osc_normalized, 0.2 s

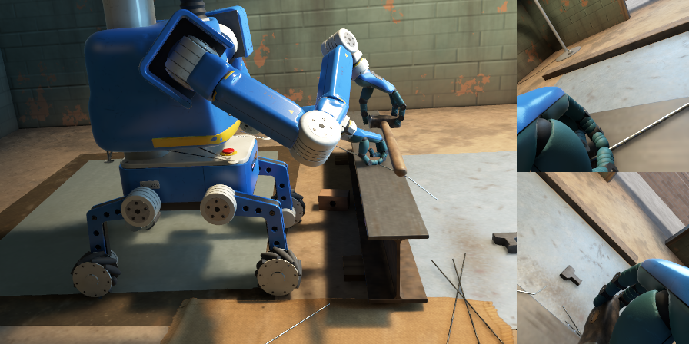R 524 0 398, -2 -2 -100, 100 -1 -2, 57, tips 14 12 124, 24 78 125, -1 90 126. L 539 202 196, 26 -16 -95, -84 -53 -13, 0, tips 18 -38 106, 19 -52 108, 6 -44 67. Base. Camera 379 -1467 784, -12 94 -33, 99 10 -8

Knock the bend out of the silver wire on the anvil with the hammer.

[0.000, 0.000, 0.000, 0.000, 0.000, 0.000, 0.13, 0.000, 0.000, 0.000, 0.000, 0.000, 0.000, 0.000, 0.000, 0.000, 0.000, 0.000, 0.000, 0.000, 0.000, 0.000, 1.00, -0.005, 0.032, 0.006, -0.002, -0.028, 0.005, 0.000, 0.000, 0.000, 0.000, 0.000, 0.000]
